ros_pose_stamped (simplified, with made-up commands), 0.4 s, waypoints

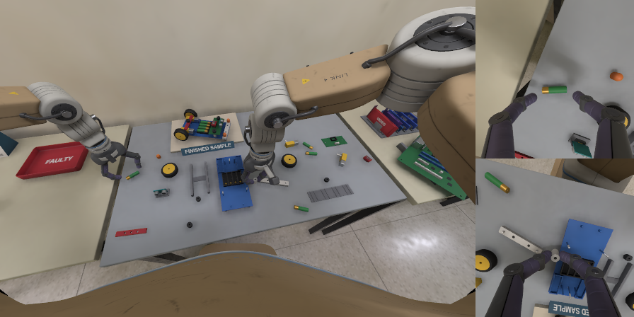R 349 -58 892, 0 0 -100, -36 93 0, 8, tips 0 -12 146, 0 13 146. L 413 419 841, 1 0 -100, 64 -77 1, 58, tips 0 38 146, 0 -37 146. Base. Head 0 54. Camera 94 3 1372, 58 0 -81, 0 -100 0
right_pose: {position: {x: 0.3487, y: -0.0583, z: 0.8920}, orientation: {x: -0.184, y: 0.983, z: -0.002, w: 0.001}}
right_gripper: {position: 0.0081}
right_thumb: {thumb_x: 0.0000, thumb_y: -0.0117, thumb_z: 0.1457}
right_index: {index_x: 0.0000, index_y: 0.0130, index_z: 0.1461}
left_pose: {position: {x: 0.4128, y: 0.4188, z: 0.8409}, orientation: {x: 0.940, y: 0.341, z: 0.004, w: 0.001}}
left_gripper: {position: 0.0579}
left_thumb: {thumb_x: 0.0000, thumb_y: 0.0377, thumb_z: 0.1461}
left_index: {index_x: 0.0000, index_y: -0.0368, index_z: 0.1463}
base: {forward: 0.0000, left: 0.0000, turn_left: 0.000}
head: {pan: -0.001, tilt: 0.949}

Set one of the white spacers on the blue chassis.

right_pose: {position: {x: 0.3376, y: -0.0302, z: 0.8778}, orientation: {x: -0.196, y: 0.981, z: 0.001, w: 0.001}}
right_gripper: {position: 0.0000}
right_thumb: {thumb_x: 0.0000, thumb_y: -0.0046, thumb_z: 0.1427}
right_index: {index_x: 0.0000, index_y: 0.0028, index_z: 0.1420}
left_pose: {position: {x: 0.4131, y: 0.4182, z: 0.8411}, orientation: {x: 0.940, y: 0.340, z: 0.004, w: 0.001}}
left_gripper: {position: 0.0584}
left_thumb: {thumb_x: 0.0000, thumb_y: 0.0379, thumb_z: 0.1462}
left_index: {index_x: 0.0000, index_y: -0.0372, index_z: 0.1464}
base: {forward: 0.0002, left: 0.0001, turn_left: 0.000}
head: {pan: 0.001, tilt: 0.948}
